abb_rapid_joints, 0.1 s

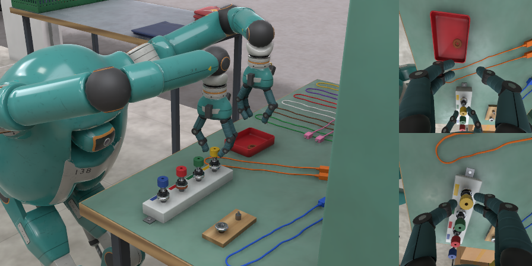R joints 141 19 -82 77 109 -88 71, 431 160 97, 0 0 -100, 96 29 0, 30, tips 0 -24 146, 12 23 147, -12 23 147. L joints 152 104 -106 118 -70 93 43, 427 349 126, 0 0 -100, 100 2 0, 40, tips 0 29 145, 12 -28 146, -12 -28 146. Torso joints 325. Base. Camera 1192 -771 704, -60 68 -42, 75 66 0
T_ROB_R: MoveAbsJ [141.1,18.8,-81.6,77.0,109.2,-87.9,71.1], vmax, fine, tool0;
T_ROB_R: g_MoveTo 29.9;
T_ROB_R: Set_thumb [0.0,-24.1,145.7];
T_ROB_R: Set_index [11.5,23.1,146.8];
T_ROB_R: Set_middle [-11.5,22.7,146.5];
T_ROB_L: MoveAbsJ [152.4,104.3,-106.2,117.7,-69.8,93.4,42.9], vmax, fine, tool0;
T_ROB_L: g_MoveTo 39.8;
T_ROB_L: Set_thumb [0.0,28.9,145.1];
T_ROB_L: Set_index [11.5,-28.0,146.4];
T_ROB_L: Set_middle [-11.5,-28.1,146.3];
Set_torso [324.6];
Set_base [0.0,0.0,0.0];

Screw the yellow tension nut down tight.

T_ROB_R: MoveAbsJ [139.0,18.7,-78.8,77.2,106.8,-89.9,44.3], vmax, fine, tool0;
T_ROB_R: Set_thumb [0.0,-23.6,145.6];
T_ROB_R: Set_index [11.5,23.0,146.8];
T_ROB_R: Set_middle [-11.5,22.3,146.5];
T_ROB_L: MoveAbsJ [152.3,104.3,-106.2,117.8,-69.8,93.3,42.9], vmax, fine, tool0;
T_ROB_L: g_MoveTo 39.9;
T_ROB_L: Set_thumb [0.0,28.6,145.0];
T_ROB_L: Set_index [11.5,-27.3,146.3];
T_ROB_L: Set_middle [-11.5,-27.4,146.2];
Set_base [-0.2,0.1,0.0];
